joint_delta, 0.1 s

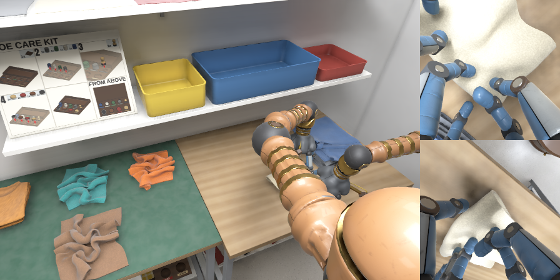R joints 55 76 -114 131 49 -76 1, 531 -157 43, 25 8 -96, 11 99 11, 55, tips 0 -62 179, -20 0 142, 0 13 179, -47 0 179. L joints -8 80 -102 51 96 -84 -28, 697 -163 42, -18 9 -98, -5 99 10, 55, tips 0 13 179, 47 0 179, 0 -62 179, 20 0 142. Torso joints 344. Base. Camera 19 506 920, 72 -27 -64, -35 -94 1

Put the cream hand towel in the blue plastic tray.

R501494492495490504500501t500500500i500500500m500500500r500500500 L496493500492496504496501t500500500i500500499m500499500r500500500 B500500500
